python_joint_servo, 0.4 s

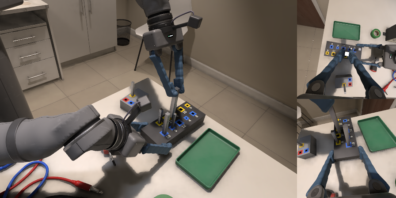R joints 35 22 -30 79 86 -72 158, 669 -88 25, 39 66 -64, 86 -51 0, 80. L joints 75 18 -77 78 -140 80 7, 695 -6 140, 41 -29 -86, -51 -86 4, 11. Camera 735 -448 465, -19 75 -64, 95 30 7
right.servo_j([0.612, 0.389, -0.530, 1.376, 1.497, -1.250, 2.763])
right.gripper.move(0.080)
left.servo_j([1.317, 0.322, -1.339, 1.364, -2.446, 1.395, 0.118])
left.gripper.move(0.011)

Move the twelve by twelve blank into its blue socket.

right.servo_j([0.612, 0.389, -0.530, 1.376, 1.495, -1.249, 2.765])
right.gripper.move(0.070)
left.servo_j([1.231, 0.352, -1.248, 1.317, -2.389, 1.235, 0.082])
left.gripper.move(0.000)
